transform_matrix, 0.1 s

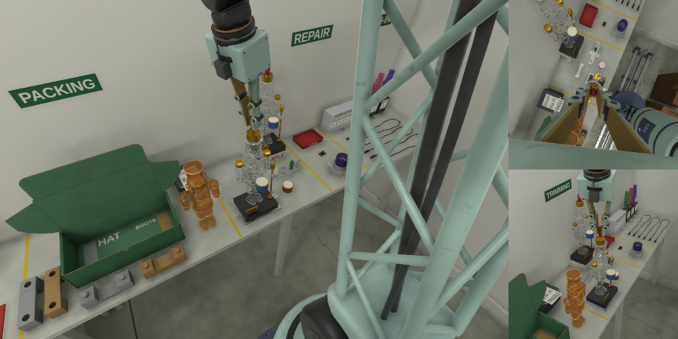R 564 -131 1156, 5 -20 -98, -97 -24 0, 18. Camera 49 169 1566, 60 -36 -72, -51 -86 0
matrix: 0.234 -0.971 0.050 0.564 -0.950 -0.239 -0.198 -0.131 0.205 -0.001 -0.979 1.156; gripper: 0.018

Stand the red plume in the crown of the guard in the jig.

matrix: 0.234 -0.971 0.052 0.564 -0.950 -0.240 -0.198 -0.131 0.205 -0.003 -0.979 1.153; gripper: 0.013
